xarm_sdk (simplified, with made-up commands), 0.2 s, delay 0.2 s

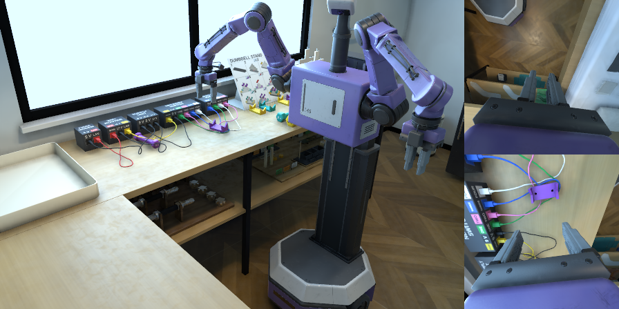R 257 -568 185, -1 0 -100, -16 99 0, 80. L 330 486 276, 0 0 -100, 0 100 0, 24. Base. Camera 1337 915 801, -57 -69 -45, -77 64 0
right.set_servo_cartesian([256.7, -568.3, 184.7, 179.9, -0.3, -170.6])
right.set_gripper_position(723)
left.set_servo_cartesian([329.9, 486.0, 276.3, -179.8, -0.2, 179.9])
left.set_gripper_position(215)
base.move(0.0, 0.0, 0.0)

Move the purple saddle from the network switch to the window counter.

finish()
